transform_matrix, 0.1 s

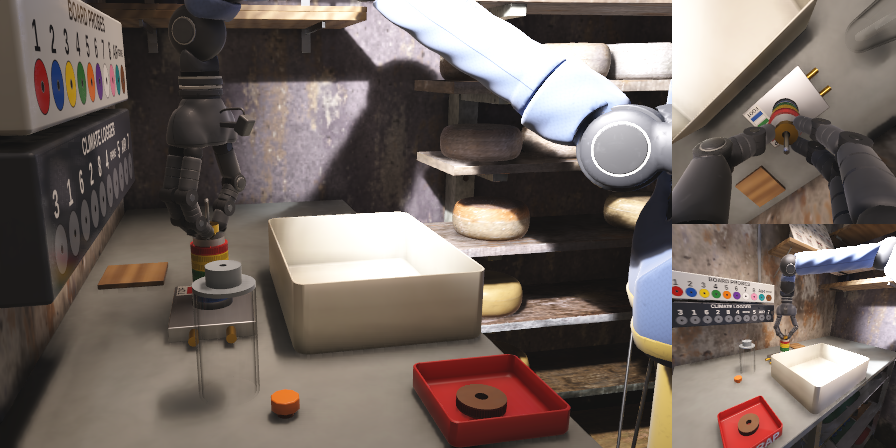R 524 -731 1011, -1 0 -100, 100 -1 -1, 19, tips 0 -21 176, 15 21 178, -15 20 178. Base. Camera 1162 -108 1222, -82 -52 -24, -53 85 -1
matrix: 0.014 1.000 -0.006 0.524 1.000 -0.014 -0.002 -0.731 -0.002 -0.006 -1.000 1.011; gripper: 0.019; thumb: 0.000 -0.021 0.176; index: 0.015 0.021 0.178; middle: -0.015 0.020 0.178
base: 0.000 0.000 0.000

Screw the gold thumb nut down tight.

matrix: 0.411 0.912 -0.005 0.524 0.912 -0.411 -0.003 -0.728 -0.005 -0.003 -1.000 1.011; gripper: 0.004; thumb: 0.000 -0.009 0.172; index: 0.015 0.013 0.175; middle: -0.015 0.012 0.175
